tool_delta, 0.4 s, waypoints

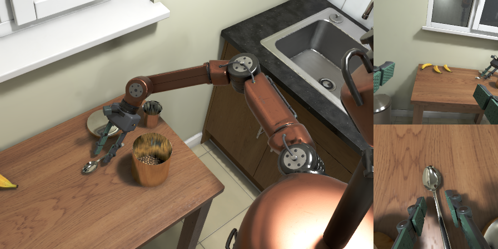R -132 1247 860, -40 80 -46, -75 0 66, 38. L -147 969 18, -56 7 83, 83 12 55, 138. Camera 2034, 10 77 63, 99 -13 0

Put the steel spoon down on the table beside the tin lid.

R530500438500500500532 L500500500
